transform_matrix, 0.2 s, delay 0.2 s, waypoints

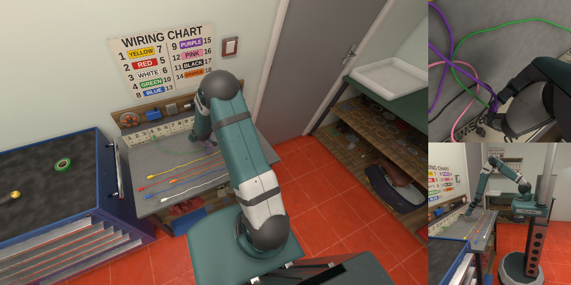R 640 26 75, 72 -51 -48, 16 79 -59, 0, tips 16 36 124, 17 57 126, 6 45 62. Base. Camera 10 150 828, 57 -19 -80, -32 -95 0
matrix: -0.681 0.159 0.715 0.640 -0.347 0.790 -0.506 0.026 -0.645 -0.593 -0.483 0.075; gripper: 0.000; thumb: 0.016 0.036 0.124; index: 0.017 0.057 0.126; middle: 0.006 0.045 0.062
base: 0.000 0.000 0.000

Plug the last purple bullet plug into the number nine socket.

matrix: -0.584 -0.052 0.810 0.682 -0.602 0.697 -0.389 0.077 -0.545 -0.715 -0.438 0.053; gripper: 0.001; thumb: 0.018 0.053 0.118; index: 0.019 0.039 0.118
